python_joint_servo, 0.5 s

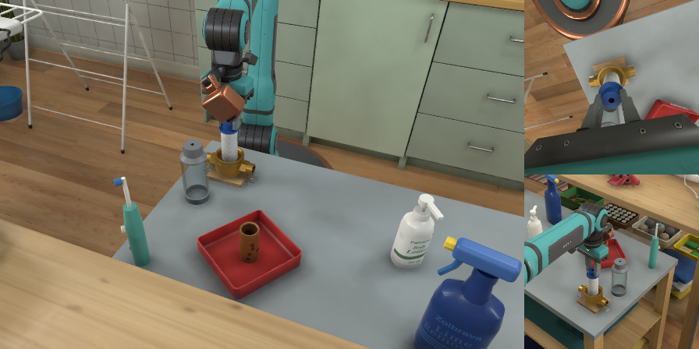R joints -30 -19 116 0 82 14, 410 203 160, 0 0 -100, -28 96 0, 30. Camera 1043 818 713, -61 -49 -63, -64 77 2
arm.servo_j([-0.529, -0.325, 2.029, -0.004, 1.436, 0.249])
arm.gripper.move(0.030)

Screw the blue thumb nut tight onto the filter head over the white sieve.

arm.servo_j([-0.528, -0.323, 2.030, 0.001, 1.442, 1.538])
arm.gripper.move(0.000)
